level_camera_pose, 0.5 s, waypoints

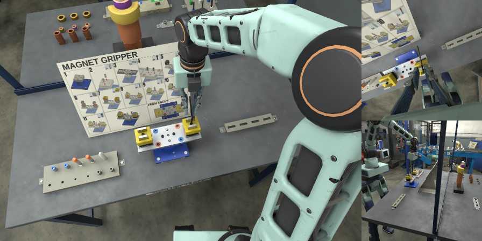R 31 624 366, 1 99 -14, 99 0 10, 18. Base. Camera 824, 0 89 46, 100 0 0
R508656341501599486599500510018 B500500500

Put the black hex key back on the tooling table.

R508658342501599486600500507018
